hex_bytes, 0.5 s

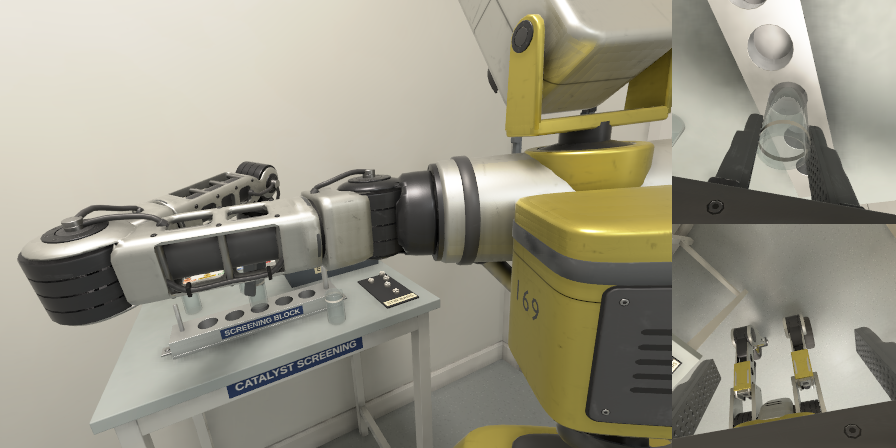R 434 67 637, 0 100 0, 99 0 -17, 110. L -191 259 543, -21 98 3, -14 0 -99, 35. Base. Camera 346, -3 27 96, 99 11 0

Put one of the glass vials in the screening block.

80080080080080080000084D7FC979800800800C17800800800
